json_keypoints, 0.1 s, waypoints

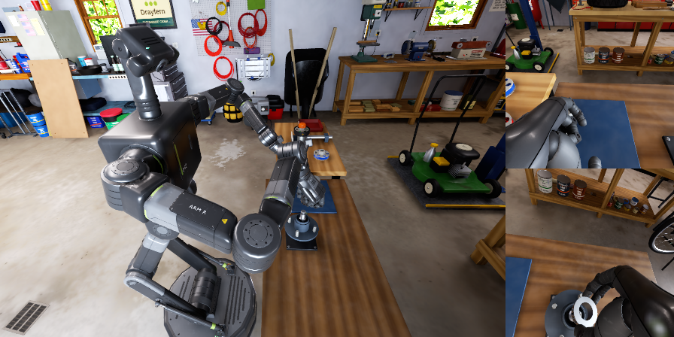R 475 -6 214, -16 31 -94, 87 -41 -28, 35, tips 15 20 124, 24 71 125, 6 70 125, -10 43 56, -22 41 51. L 458 251 126, 13 -55 -83, -94 -34 8, 30, tips 16 -16 107, 16 -78 107, 7 -43 74, -10 -40 66, -21 -39 60. Base. Camera 349 -615 776, -8 81 -57, 100 7 -4
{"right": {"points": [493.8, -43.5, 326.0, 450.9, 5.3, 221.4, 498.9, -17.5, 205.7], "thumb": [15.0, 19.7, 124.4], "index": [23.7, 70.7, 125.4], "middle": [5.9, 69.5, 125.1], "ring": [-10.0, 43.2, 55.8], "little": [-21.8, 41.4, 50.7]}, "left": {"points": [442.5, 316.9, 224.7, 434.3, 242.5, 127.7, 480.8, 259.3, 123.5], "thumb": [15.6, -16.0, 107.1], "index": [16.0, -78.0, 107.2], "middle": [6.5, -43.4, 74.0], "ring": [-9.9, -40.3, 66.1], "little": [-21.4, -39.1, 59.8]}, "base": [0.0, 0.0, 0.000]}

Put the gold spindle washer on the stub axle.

{"right": {"points": [468.8, -1.5, 298.5, 448.4, 5.8, 178.8, 486.5, -8.2, 178.3], "thumb": [15.9, 34.4, 121.3], "index": [22.8, 63.7, 123.4], "middle": [5.8, 62.7, 123.0], "ring": [-10.1, 43.4, 55.6], "little": [-21.4, 41.4, 50.7]}, "left": {"points": [432.4, 316.2, 168.0, 413.5, 293.6, 49.1, 456.1, 318.8, 47.8], "thumb": [15.6, -15.5, 106.4], "index": [15.4, -77.9, 107.2], "middle": [6.5, -43.3, 74.4], "ring": [-9.9, -40.4, 65.2], "little": [-21.1, -39.5, 59.2]}, "base": [0.2, 0.0, 0.000]}
